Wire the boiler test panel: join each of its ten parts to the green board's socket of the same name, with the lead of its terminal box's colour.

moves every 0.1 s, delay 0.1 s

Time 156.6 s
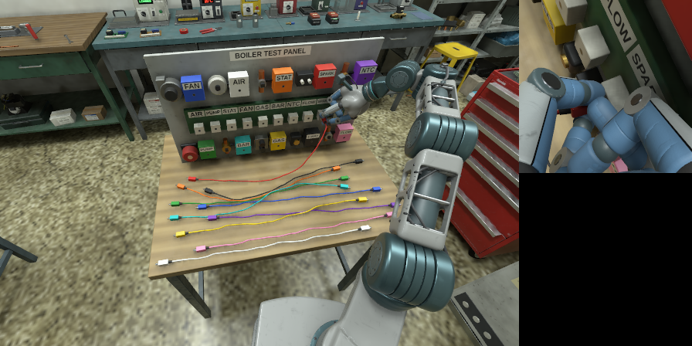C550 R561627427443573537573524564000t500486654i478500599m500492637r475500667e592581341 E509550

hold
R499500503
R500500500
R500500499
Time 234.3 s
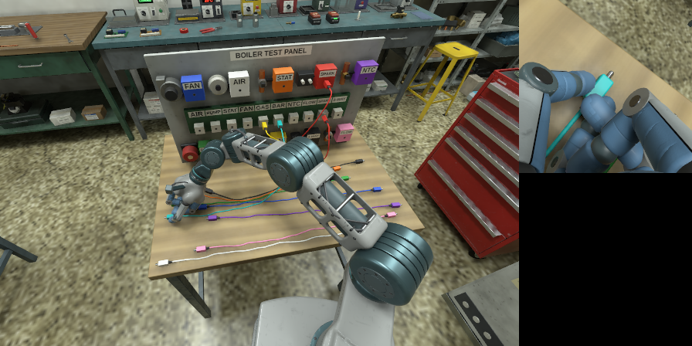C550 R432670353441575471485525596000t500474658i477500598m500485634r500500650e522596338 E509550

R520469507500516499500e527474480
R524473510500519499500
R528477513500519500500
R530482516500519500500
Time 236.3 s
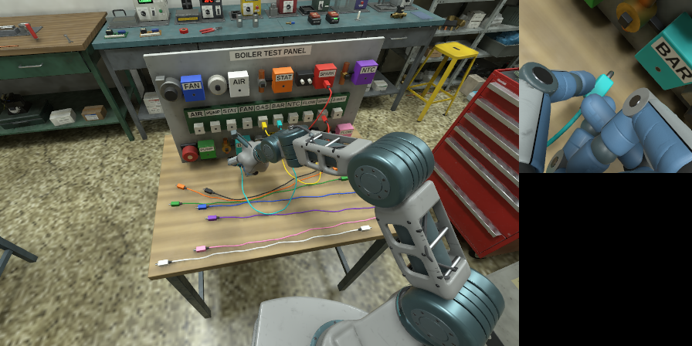C550 R488656396460577550591526532000t500474658i477500598m500485634r500500650e554572313 E509550

R513506522500509499500
R507503513501504500500
hold
hold
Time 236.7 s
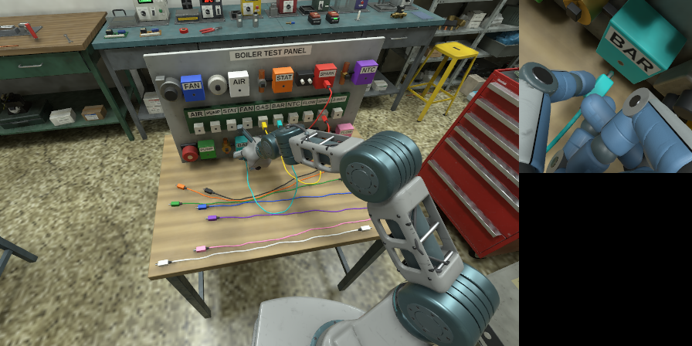C550 R492658404466576555594526522000t500474658i477500598m500485634r500500650e552574317 E509550

hold
R501501500
R500500502499501500500
R499500507
R498500510499500500500
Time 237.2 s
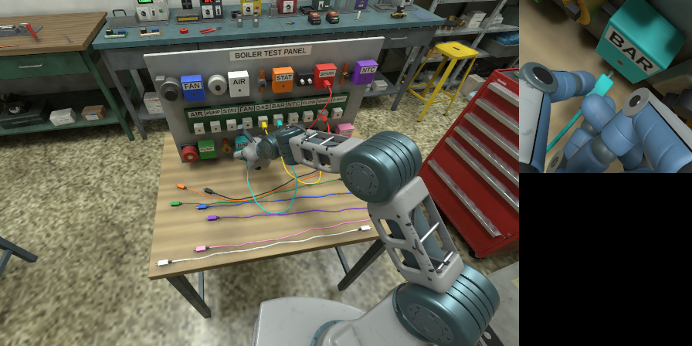C550 R493658404466577555594526522000t500474658i477500598m500485634r500500650e552574317 E509550

R499500509499500500500
R500499507
R500499507
R500499506
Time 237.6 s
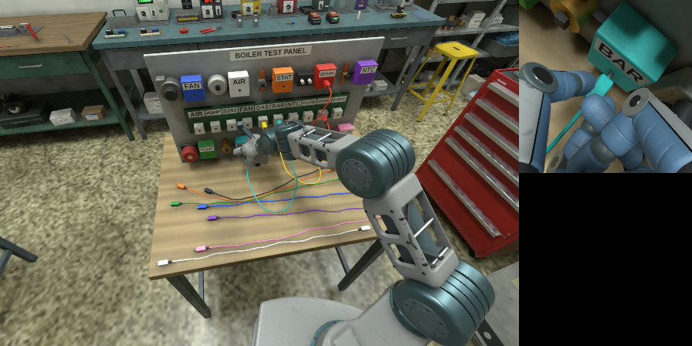C550 R492658408467577554594526521000t500474658i477500598m500485634r500500650e551575320 E509550

R501500505
hold
hold
R501500506
R501500508
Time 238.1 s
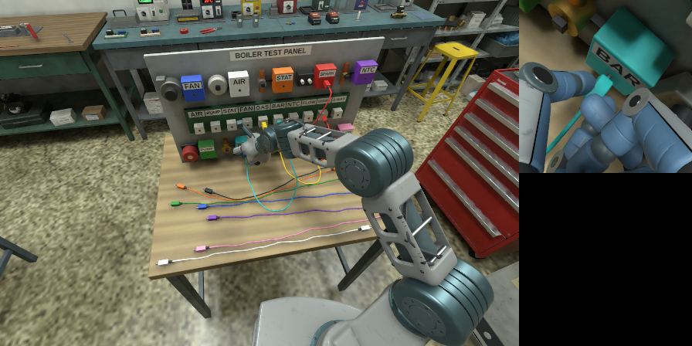C550 R492658409466577554594526521000t500474658i477500598m500485634r500500650e551576321 E509550

R501501509
R502501508
hold
R503500507
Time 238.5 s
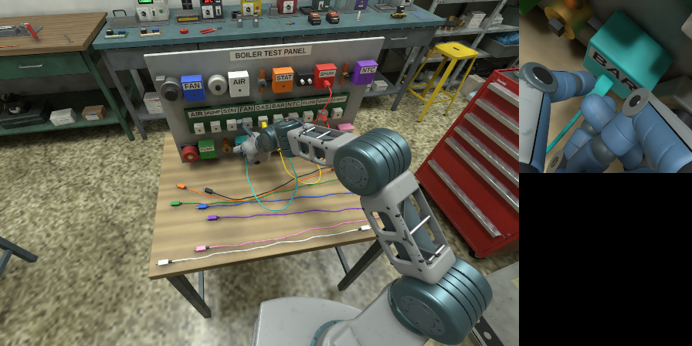C550 R492658410466577553594526522000t500474658i477500598m500485634r500500650e551576322 E509550

hold
R503500508
R503500509
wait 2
R502500503
R501500498
